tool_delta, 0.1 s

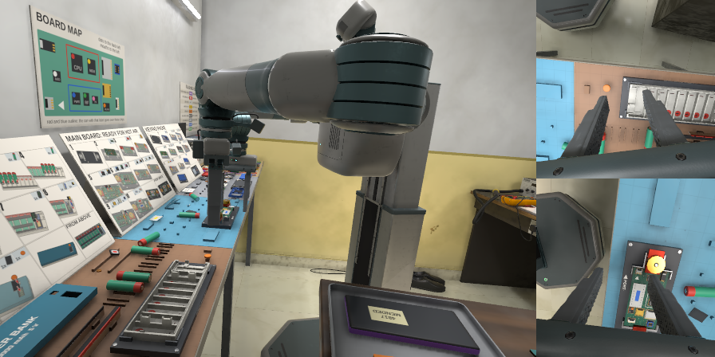R -90 294 893, -1 100 0, -100 -1 4, 65. L -103 220 604, 0 100 0, 21 0 -98, 50. Base. Camera 352, 2 21 98, 100 -7 0

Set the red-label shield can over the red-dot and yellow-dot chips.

R498501497500500500500 L500500500500500500500 B500500500
